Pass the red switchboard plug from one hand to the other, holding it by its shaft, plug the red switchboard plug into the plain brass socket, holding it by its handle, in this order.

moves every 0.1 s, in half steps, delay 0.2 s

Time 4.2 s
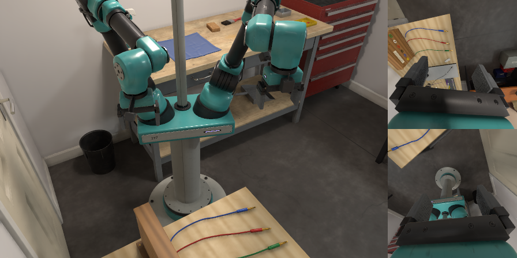C540 R450652443500600500401500485094 L553633440500600500599500515094

hold
R504502498500504500500
R512506496500508500500 L504500500501498502500
R531518491500516500500 L509504500
R554532482500526500500 L516506501502496504500
R571544476500530500500 L521508501502494504500
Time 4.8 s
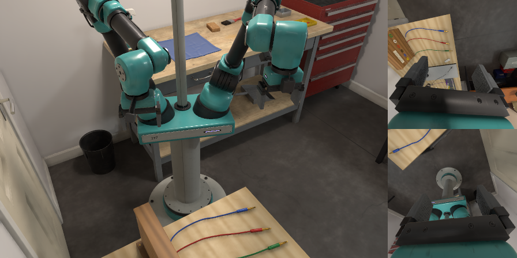C540 R453653442500600500400500492094 L553633440499600501599501516094

R581552473500532500500 L525510501504494504500
R585554473500532500500 L525510501504496504500
R587554472500532500500 L527510500502496504500
R585552473499532498500 L525510501502494504500
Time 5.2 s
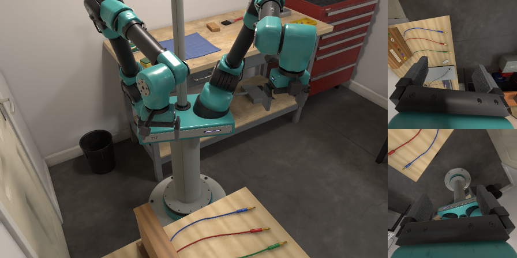C540 R470664436499600500401499516094 L559635440496600503598503520094

R587554472499534498500 L525512501503494505500
R587554472500534500500 L525510501504496504500
R587552472500532500500 L525510501504496503500
R589554471499532498500 L527510500502494504500
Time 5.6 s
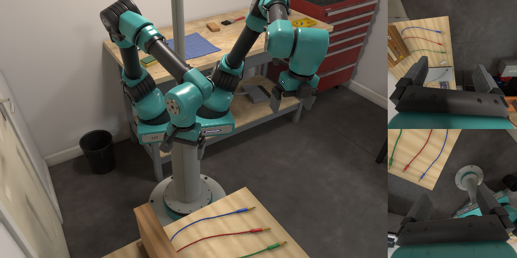C540 R488675430499600500408499540094 L564637440493600505597506524094

R584554471499532498491 L525510501502494504500
R586556471500532500500 L525510501504494504500
R587556472500532500485 L526510503504496504500
R583554474499532498500 L525510501502496504500
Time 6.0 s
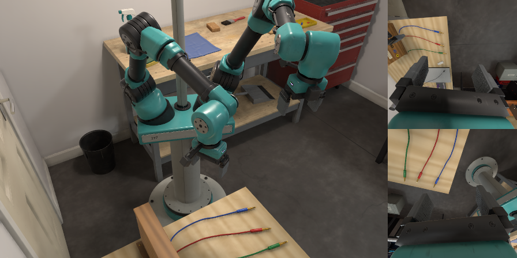C540 R508687424500600501421499561085 L570639441489599507596508528094

R584556471497532499491 L527510500502494504500
R582558472498532501500 L525510501502494504500
R585560473500532500491 L526510503503496505500
R582560472499532498500 L525510501504496504500
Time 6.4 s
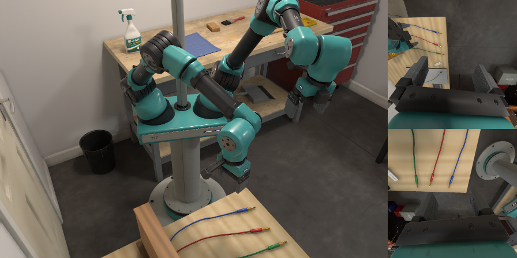C540 R526700418499600500438500578068 L575642441486599508594511532094

R581562473499532498492 L527510500504494503500
R579566474500532500500 L527510500502494504500
R577566475500532500491 L525510501502494504500
R567570478500532500500 L522510500504496504500
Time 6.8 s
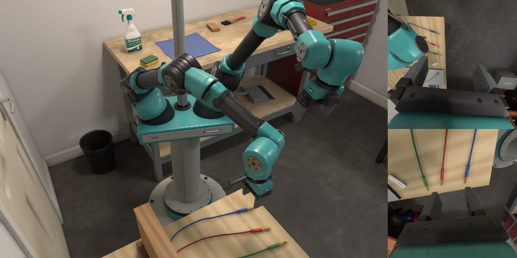C540 R544713412500600500459500591051 L581644441483598509593513536094

R554572482499532498500 L522508500504496504500
R532558488499526498500 L516506501502496504500
R515536495498518501500 L510504502501496502500
R504516498498510501500
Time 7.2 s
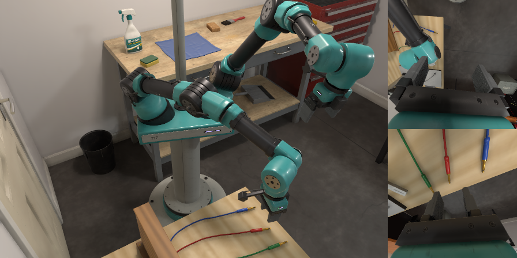C540 R555727409500600501480499598042 L585646441479597511591515539094

hold
R499500498
hold
hold
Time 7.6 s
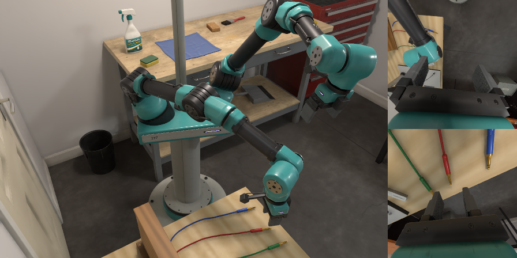C540 R556729409500600500485500599042 L586646441479597511590515540094

R500502500
R500512500500502500500
R501526497500502500497
R502542495
R502550495502502499488
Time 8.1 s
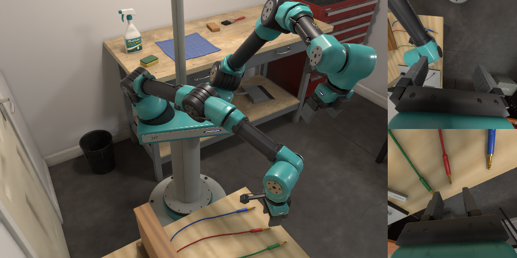C540 R556732408500600500486500599042 L586646441479597511590515540094

R503548496
R502540499499500498491
R502526499
R499518498
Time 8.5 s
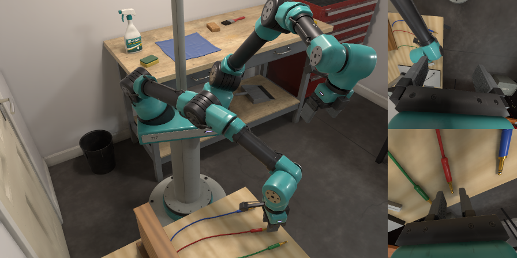C540 R556741407500600501486499599026 L586646441479597511590515540094

hold
hold
R500500500500500500478
hold
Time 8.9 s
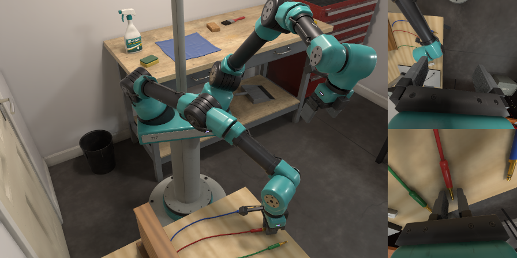C540 R556744407501600500486500599021 L586646441479597511590515540094

hold
hold
hold
hold
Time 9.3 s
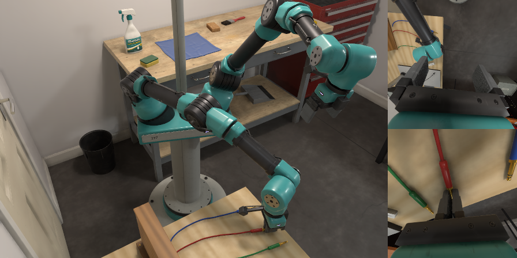C540 R556744407501600500486500599005 L586646441479597511590515540094

R500492500 L499502498501498502500
R500480500 L494504496502496504500
R496456500501496502500 L486510494505492506500
R489434501500488504500 L477516489506490508500
R472420498499476507500 L471522487507488510500
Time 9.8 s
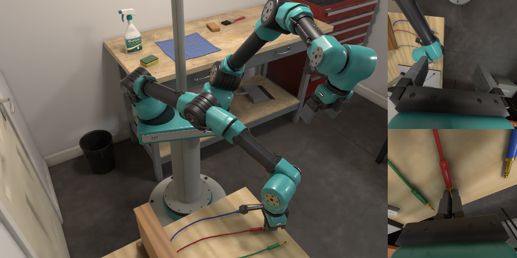C540 R556740407500600500485500599005 L584647441476596512589516543094

R454420498499468507500 L469524487507488510500
R434436497500464509500 L470524486507488510500
R419450498498464510500 L468524485508488512500
R410464498498464510500 L468524485508488512500
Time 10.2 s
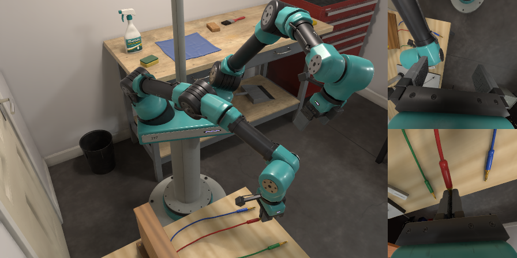C540 R546724407495600499464499593005 L578652438468594515583520552094

R406470495501464511500 L468524485507488510500
R404474496501462511500 L470524484507488510500
R404476496498462510500 L470524486507488510500
R406476495498464510500 L470524486505488511500
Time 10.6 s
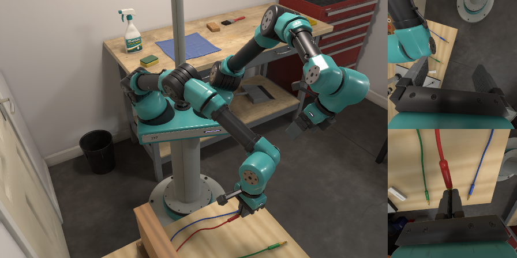C540 R526717406488599496440496580005 L571657434460590517576523560094

R406476495498464510500 L468524485505486511500
R404476496498464510500 L468522485507486510500
R407476497500464509500 L470522484507488510500
R415480496501464511500 L470524484507488510500
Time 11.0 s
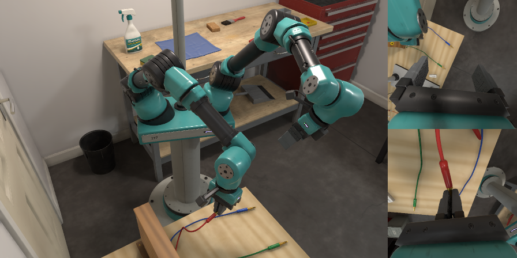C540 R506712405483598490421492560005 L564662431451586517568525569094

R427482496499464512500 L470524486507488510500
R447486497498464510500 L468522485507488510500
R471492496498464510500 L470524484507488510500
R487498497498464510500 L470524484507488510500
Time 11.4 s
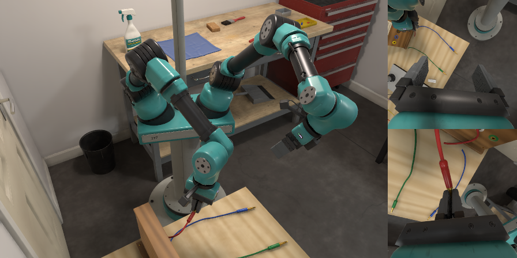C540 R490708404479597484407485534005 L557668427443580516559526577094

R497498499498464510500 L470524484507488510500
R500500500500464509500 L468522485505488511500
R501500497500464509500 L470522486505488511500
R499498498498464510500 L470522486507488510500
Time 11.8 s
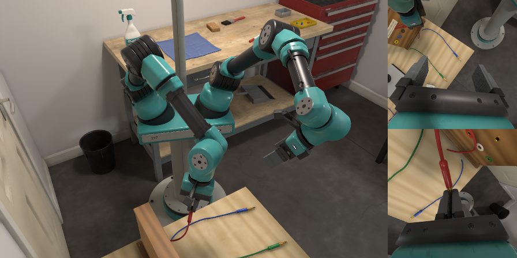C540 R489708404477595478403479510005 L551672424436576515550526582094

R501498497497464508500 L470524484507488510500
R499500498499464507500 L468524485507488510500
R499500498500464509500 L470522484507488510500
R502500499498464510500 L470522484507488510500
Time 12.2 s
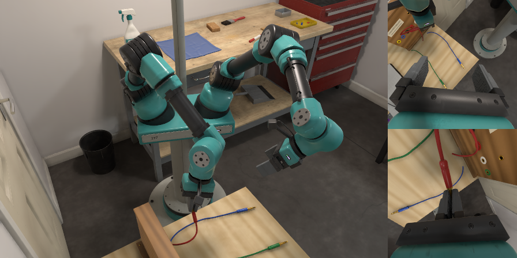C540 R488707403478593471406472481005 L543678421429569513540525589094

R502500499498462510500 L470524484508486512491
R501500497498462510500 L468522485508486512500
R501498497499464507500 L470522484507488510488
R502498499499464507500 L470522484506488508500
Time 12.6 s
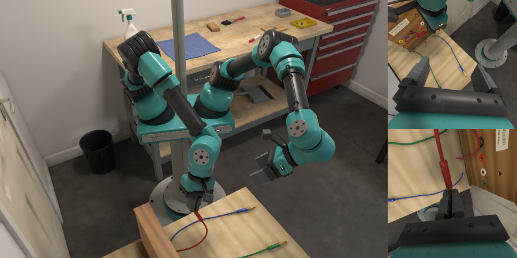C540 R489707403481591464417465456005 L536683417422562509529522593081

R499500498498464510500 L470524484507488510491
R500500500498464510500 L470522486505488511500
R502500499500464509500 L470522486505488511491
R502500499500464509500 L468522485507488510500
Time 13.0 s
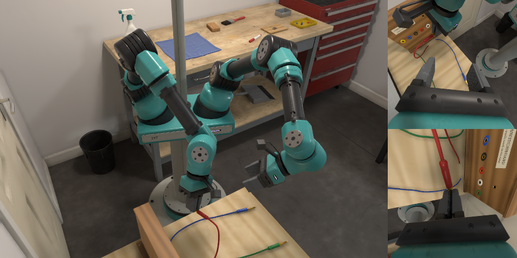C540 R489707403484590459432460438005 L531687414418557506520519596068

R501500497497464508500 L470522484507488510491
R501498497497464508500 L470520484507488510500
R502500499500464509500 L470522484507488510491
R502500499500462509500 L468522485507486510500
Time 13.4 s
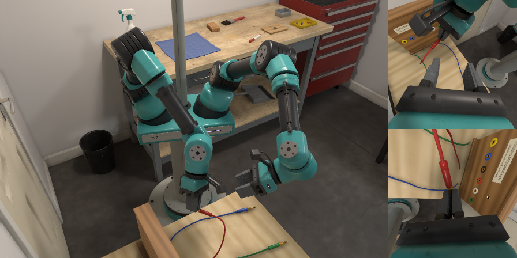C540 R489707402491589454458455421005 L523693410413550501509514599046

R502500499498464510500 L469522487507486510500
R502500499497464508500 L468522485507488510500
R502500499499464507500 L468522485507488510500
R500498500500464509500 L470518488505488511500
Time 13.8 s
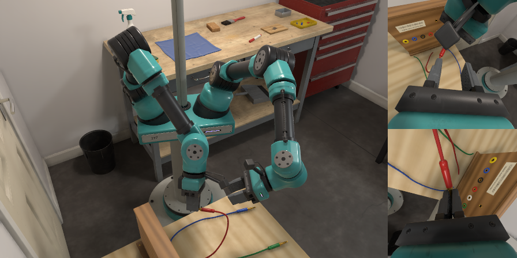C540 R490707402497588452481452414005 L517697407411544495500510600042

R503500501498466510500 L473514491505488511500
R503500501499474507500 L481508494506492508500
R500500500499482503500 L489504496504494504500
hold
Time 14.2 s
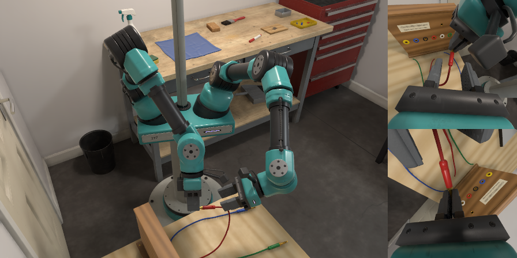C540 R490707402503588452507452413005 L511700405408538490491504599042

R500500500500498500500
hold
hold
L492508502
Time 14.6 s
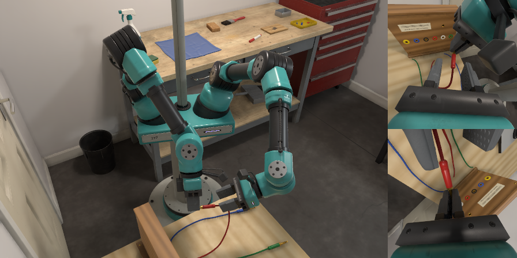C540 R490707402504587452509451413005 L511700405408537489489504599042

L480516501
L469524500
L464528500500500500492
L464526500
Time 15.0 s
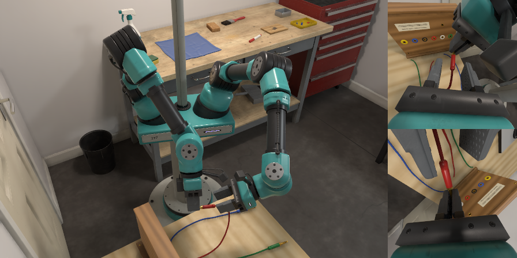C540 R490707402504587452509451413005 L506704405408538489490504599042

L470518497500500500484
L479512497
L486508498
L493502499
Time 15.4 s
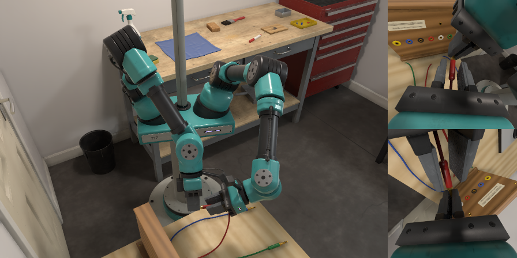C540 R490707402504587452509451413005 L500708405408538489490504599025

hold
hold
L500500500500500500475
hold
hold
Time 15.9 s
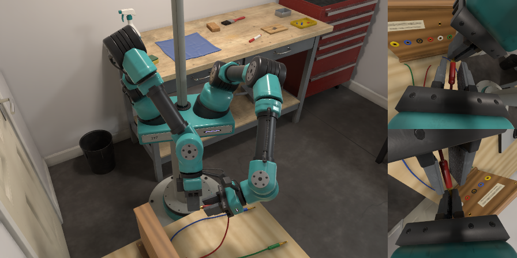C540 R490707402504587452509451413005 L499708405408538489490504599020

hold
hold
hold
hold
